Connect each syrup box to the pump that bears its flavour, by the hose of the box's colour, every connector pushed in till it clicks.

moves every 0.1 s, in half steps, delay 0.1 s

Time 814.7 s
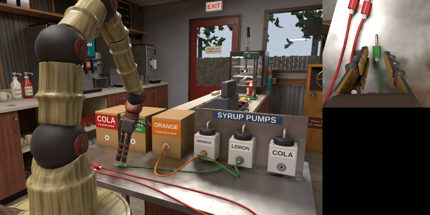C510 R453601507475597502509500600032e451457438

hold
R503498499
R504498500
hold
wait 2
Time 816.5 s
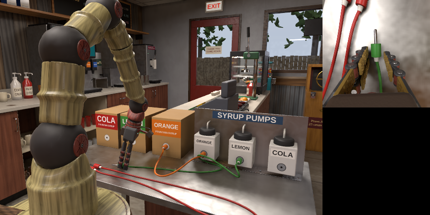C510 R455610507475597503512500599032e454461443

hold
hold
hold
hold
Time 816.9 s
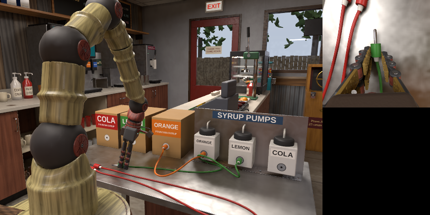C510 R455610507475597502512501599021e454461444

hold
hold
hold
hold
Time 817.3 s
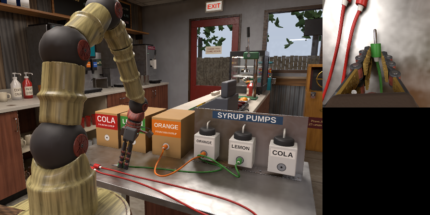C510 R455610507475597502512501599020e454461443

hold
hold
R502476501
R498450504502506501500
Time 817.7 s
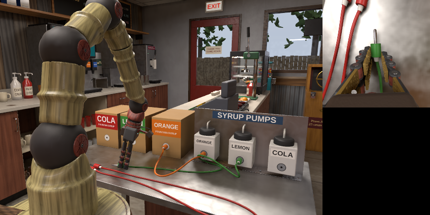C510 R455610507475597502512501599020e454461443

R488434521502534501500
R475438537500564500500
R468452553500584500500
R462464560500592500500
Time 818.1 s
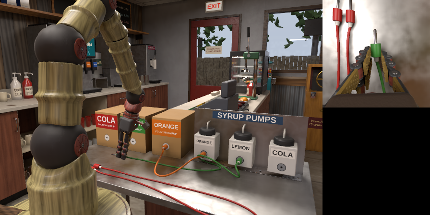C510 R452599513477597510540500592020e450456437

R465472559500592500500
R467472555500590500500
R476476549502586501500
R485482544502582501500
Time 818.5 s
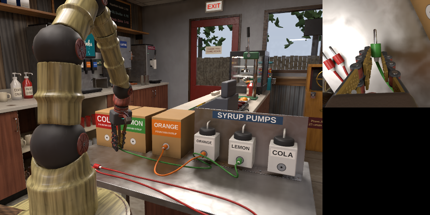C510 R445594525488597521586500551020e444453436

R494488539501580503500
R502494536499580502500
R510498533500580500500
R514502532500580500500
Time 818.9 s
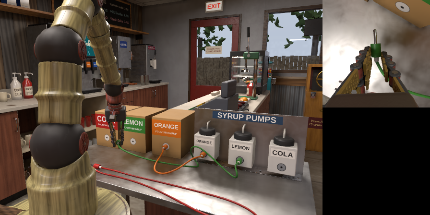C510 R444593533500597524600500499020e440453439

R515508531500576500500
R517520531502558501500
R517534530502534501500
R516530527
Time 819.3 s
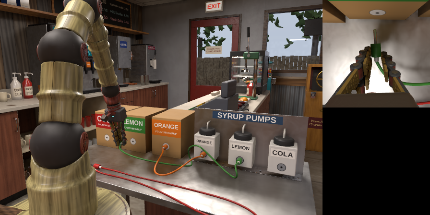C510 R447596540511597522590500456020e438457446

R517514525
R510500517
R505496504
hold
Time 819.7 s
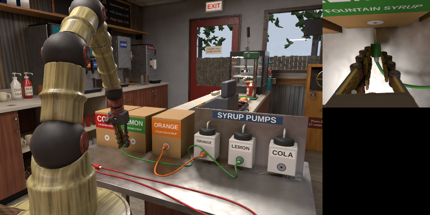C510 R449600545511597522588500453020e439461452

hold
R501496498500502500500
hold
hold
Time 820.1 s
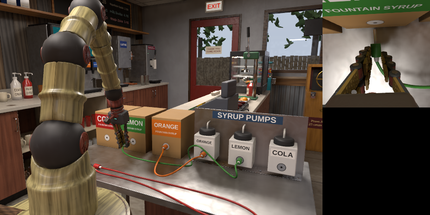C510 R449599544512597522588500453020e439461452

R504496502
R506496505
R508496508
R508496508
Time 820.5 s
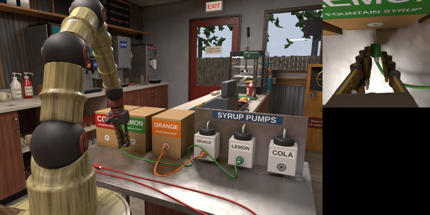C510 R450599545512597522588500453020e439461452

R509496509500500500500
R510496511
R510496513
R511494520
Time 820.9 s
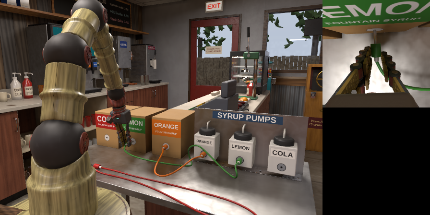C510 R452599548511597522588500453020e440462454

R525490548504500500500
R537484575509498500500
R533484569511498500500
R522484549
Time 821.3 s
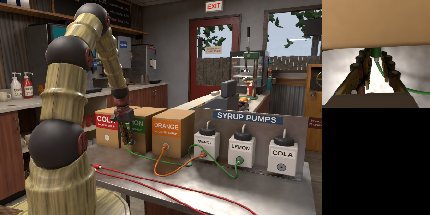C510 R455599553511597521588500453020e442466458

R513486530512502497500
R507488518511502496500
R506488516
hold
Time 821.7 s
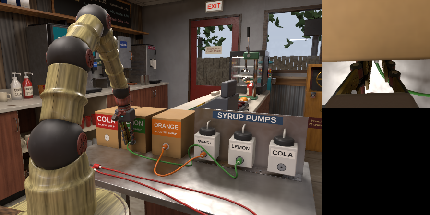C510 R455599554510597520589501454020e442467459

hold
R505492509505502498500
R502494501500500500513
hold
hold
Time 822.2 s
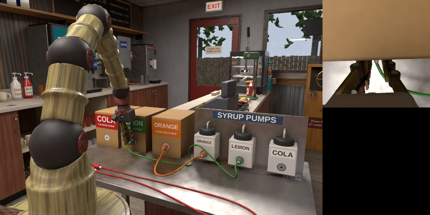C510 R455599555509598520589501454020e442466459

hold
hold
hold
hold
